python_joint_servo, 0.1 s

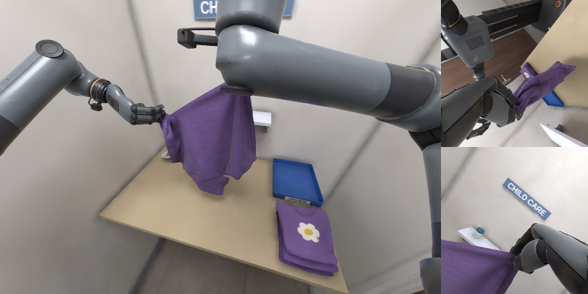R joints 99 62 -57 124 54 -106 86, 544 -83 566, 46 -11 -88, 86 -21 47, 0, tips 15 40 124, 24 50 125, 6 51 126, -13 48 121. L joints 65 67 -30 83 140 -88 -150, 608 164 454, 51 -80 -31, 84 41 35, 0, tips 19 -41 123, 24 -58 126, 6 -51 126, -13 -48 121. Torso joints 684. Base. Head -4 36. Camera 137 -6 654, 81 -6 -59, -7 -100 0
right.servo_j([1.736, 1.077, -0.988, 2.161, 0.946, -1.857, 1.496])
right.gripper.move(0.000)
right.move_thumb(0.015, 0.040, 0.124)
right.move_index(0.024, 0.050, 0.125)
right.move_middle(0.006, 0.051, 0.126)
right.move_ring(-0.013, 0.048, 0.121)
left.servo_j([1.135, 1.178, -0.519, 1.453, 2.452, -1.535, -2.623])
left.gripper.move(0.000)
left.move_thumb(0.019, -0.041, 0.123)
left.move_index(0.024, -0.058, 0.126)
left.move_middle(0.006, -0.051, 0.126)
left.move_ring(-0.013, -0.048, 0.121)
torso.move(0.684)
base.move(0.000, 0.000, 0.000)
head.move(-0.070, 0.631)

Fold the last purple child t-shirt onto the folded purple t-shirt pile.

right.servo_j([1.734, 1.079, -0.985, 2.163, 0.946, -1.856, 1.496])
right.move_thumb(0.023, 0.081, 0.100)
right.move_index(0.022, 0.024, 0.111)
right.move_middle(0.006, 0.035, 0.117)
right.move_ring(-0.013, 0.047, 0.121)
left.servo_j([1.136, 1.179, -0.520, 1.454, 2.451, -1.534, -2.622])
left.move_thumb(0.023, -0.080, 0.100)
left.move_index(0.022, -0.029, 0.112)
left.move_middle(0.006, -0.036, 0.118)
left.move_ring(-0.012, -0.048, 0.120)
head.move(-0.067, 0.634)
